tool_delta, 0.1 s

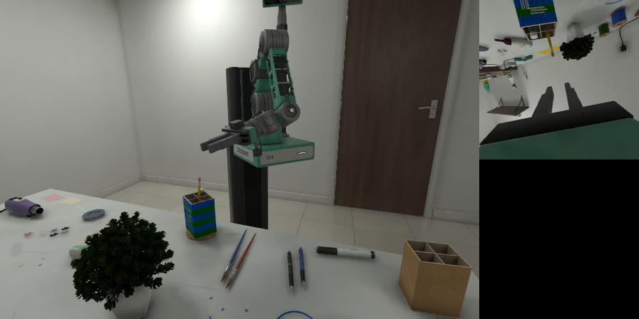R -93 128 650, -73 17 -66, 67 0 -74, 29. Camera 392, -1 25 97, 100 4 0

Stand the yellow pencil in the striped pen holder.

done
